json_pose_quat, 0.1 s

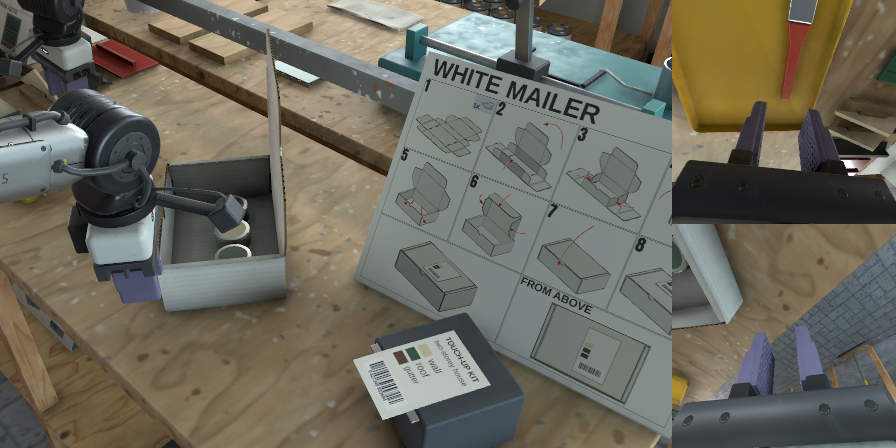R 392 -261 133, -2 8 -100, 28 -96 -9, 24. L 81 212 85, -15 9 -98, -85 50 17, 34. Base. Camera 660 -738 604, -11 78 -62, 99 13 0
{"right": {"position": [0.392, -0.261, 0.133], "rotation": [0.043, -0.989, -0.139, 0.005], "gripper": 0.024}, "left": {"position": [0.081, 0.212, 0.085], "rotation": [0.040, 0.494, -0.865, -0.077], "gripper": 0.034}, "base": [0.000, 0.000, 0.000]}

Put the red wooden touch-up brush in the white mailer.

{"right": {"position": [0.391, -0.262, 0.133], "rotation": [0.042, -0.989, -0.139, 0.005]}, "left": {"position": [0.062, 0.196, 0.049], "rotation": [0.043, 0.507, -0.857, -0.077]}}
